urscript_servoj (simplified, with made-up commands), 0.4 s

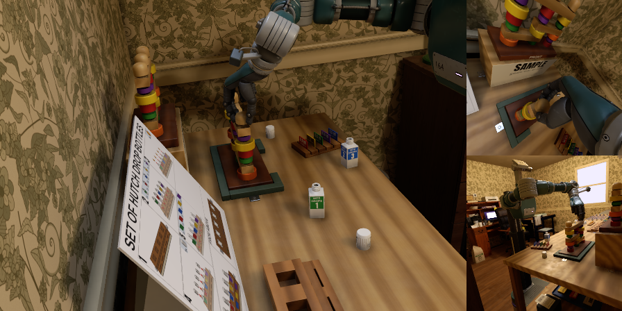R joints 98 18 -93 90 65 -108 121, 588 -28 182, 2 2 -100, 59 -81 -1, 24, tips 13 26 124, 23 65 125, 6 65 125, -11 43 56, -22 42 51. Torso joints 696. Base. Camera 712 920 572, -9 -89 -45, -98 15 -10
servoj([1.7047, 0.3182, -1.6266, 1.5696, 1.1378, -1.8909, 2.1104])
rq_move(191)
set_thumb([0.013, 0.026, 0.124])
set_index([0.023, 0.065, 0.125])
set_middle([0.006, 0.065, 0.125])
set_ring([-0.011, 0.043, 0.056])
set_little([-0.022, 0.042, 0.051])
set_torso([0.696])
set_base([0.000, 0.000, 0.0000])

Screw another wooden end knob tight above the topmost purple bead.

servoj([1.7759, 0.1068, -1.7876, 1.1416, 1.5605, -2.0485, 2.6919])
rq_move(231)
set_thumb([0.020, 0.047, 0.118])
set_index([0.022, 0.052, 0.121])
set_middle([0.006, 0.058, 0.122])
set_ring([-0.010, 0.044, 0.055])
set_little([-0.021, 0.041, 0.051])
set_base([0.000, 0.000, 0.0002])
